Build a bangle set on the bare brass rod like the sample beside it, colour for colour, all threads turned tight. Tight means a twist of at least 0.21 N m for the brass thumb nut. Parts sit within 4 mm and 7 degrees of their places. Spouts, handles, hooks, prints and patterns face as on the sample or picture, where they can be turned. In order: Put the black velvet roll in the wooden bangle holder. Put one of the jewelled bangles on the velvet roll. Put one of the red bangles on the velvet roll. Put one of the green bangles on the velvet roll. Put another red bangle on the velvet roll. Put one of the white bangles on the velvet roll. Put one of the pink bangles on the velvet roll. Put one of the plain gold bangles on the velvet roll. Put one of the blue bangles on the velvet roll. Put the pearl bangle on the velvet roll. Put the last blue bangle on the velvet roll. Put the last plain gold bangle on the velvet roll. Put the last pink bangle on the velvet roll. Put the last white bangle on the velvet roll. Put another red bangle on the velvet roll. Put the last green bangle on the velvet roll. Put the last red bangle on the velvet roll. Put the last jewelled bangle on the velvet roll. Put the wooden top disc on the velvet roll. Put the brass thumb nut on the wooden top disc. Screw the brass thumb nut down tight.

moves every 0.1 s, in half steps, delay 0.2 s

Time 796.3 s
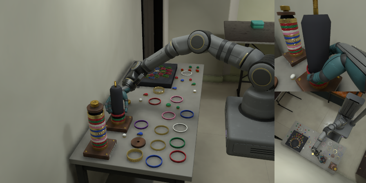C529 R476660505504567426402490486051t514508605i518569606m503575605e560593518

R502504501t500498500i500502500m500501500
Rt500498500i500502500m500502500
Rt500497500i500503500m500503500
Rt500494500i500507500m500505500
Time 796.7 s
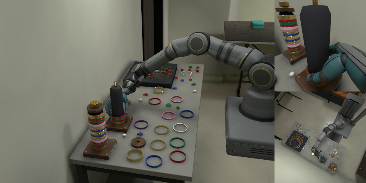C529 R476662505504567426401490486054t514506605i518571606m503576605e560594518

Rt499494500i500507500m500503500
Ri500506500m500501500
R499498502
R498496516
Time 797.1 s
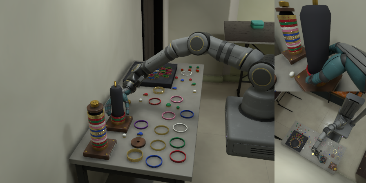C529 R476662505504567426401490486065t514501605i518578606m503580605e560594518

R499492533
R510488563500502500500
R527484582500504500500
R561488579
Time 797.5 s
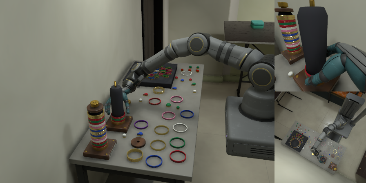C529 R476661508504567426401490486068t514499605i518580606m503580605e561596519

R591496561500504500500
R615504526500504500500
R625508499500506500500
R627512477
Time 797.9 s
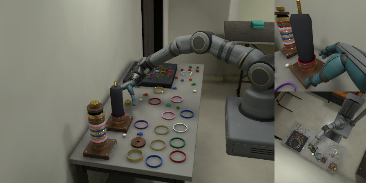C529 R487659521502567426401490488068t514499605i518580606m503580605e568589525

R626514464500504500500
R622516455
R622516449500504500500e555446497
R619516444
